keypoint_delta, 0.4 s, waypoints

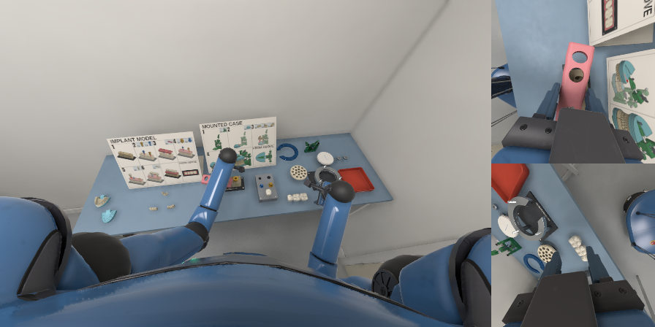R 336 703 294, 12 94 32, -32 34 -89, 50. L -140 754 410, -30 95 4, 14 0 99, 51. Base. Camera 1717, 0 83 56, 100 0 0

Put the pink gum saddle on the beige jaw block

R500500500500500500500500500 L544509533484501473519501492 B500500500
